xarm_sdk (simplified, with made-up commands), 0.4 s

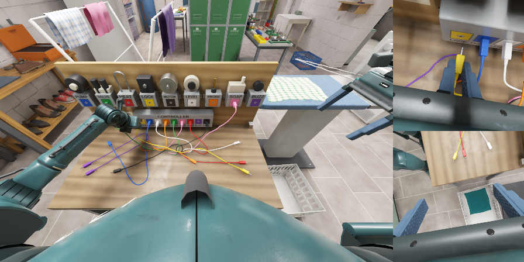R 380 -403 315, -3 43 -90, 100 1 -2, 110. L 557 297 94, 51 -4 -86, -8 -100 0, 12. Base. Head 0 49. Camera 108 0 577, 66 0 -75, 0 -100 0
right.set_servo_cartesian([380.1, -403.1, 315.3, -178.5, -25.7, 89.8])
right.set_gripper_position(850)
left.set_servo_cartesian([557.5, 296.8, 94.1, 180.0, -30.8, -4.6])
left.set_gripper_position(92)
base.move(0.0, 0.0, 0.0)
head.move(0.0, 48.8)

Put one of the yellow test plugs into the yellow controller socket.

right.set_servo_cartesian([380.0, -403.0, 315.3, -178.5, -25.7, 89.8])
left.set_servo_cartesian([567.9, 296.2, 83.8, 180.0, -30.7, 0.3])
left.set_gripper_position(0)
base.move(0.0, 0.1, 0.0)
